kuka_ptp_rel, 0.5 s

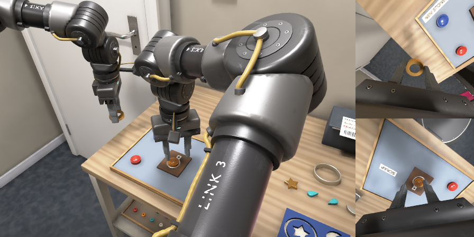R joints 114 3 -110 92 -71 23 134, 517 -33 60, 0 0 -100, -71 71 0, 42. L joints 119 23 -118 97 -71 24 -74, 549 209 82, 0 0 -100, -82 -57 0, 44. Torso joints 569. Camera 126 -305 546, 65 44 -61, 53 -85 -4

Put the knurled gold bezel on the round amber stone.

R: PTP_REL {A1 1.80, A2 8.55, A3 -1.50, A4 3.34, A5 -1.20, A6 0.29, A7 -6.03}
R: GRIP(56.3)
L: PTP_REL {A1 -1.35, A2 -5.07, A3 2.82, A4 -0.36, A5 0.04, A6 -0.19, A7 5.42}
L: GRIP(34.1)
